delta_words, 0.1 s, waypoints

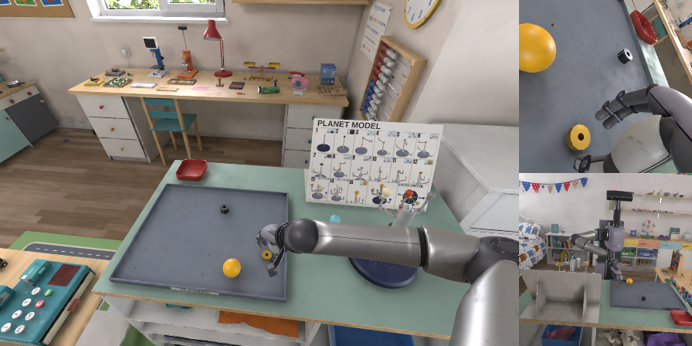R 26 585 343, 0 100 -1, -58 1 81, 40, tips 13 13 104, 20 66 105, 6 66 105, -9 34 55. Base. Head -8 41. Camera 1439, 0 65 76, 100 0 0

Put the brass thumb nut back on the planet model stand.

R left 6 down 34 away 8 tipaway 0t500499500i500501500m499500500r500499499 B501500500
